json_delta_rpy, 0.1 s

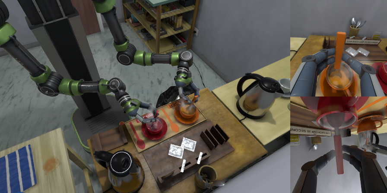R 548 196 143, 71 61 -35, -65 76 0, 11, tips 0 -14 145, 12 15 146, -12 14 147. L 575 415 146, 92 -16 -36, -18 -98 -1, 11, tips 0 14 146, 12 -14 146, -12 -14 146. Base. Camera 895 -50 865, -52 30 -80, 53 85 -3

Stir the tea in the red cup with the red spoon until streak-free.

{"right": {"position": {"x": 2.9, "y": 6.1, "z": -0.5}, "grip": 0.00}, "left": {"position": {"x": 1.1, "y": -6.7, "z": -0.5}, "grip": 0.00}}
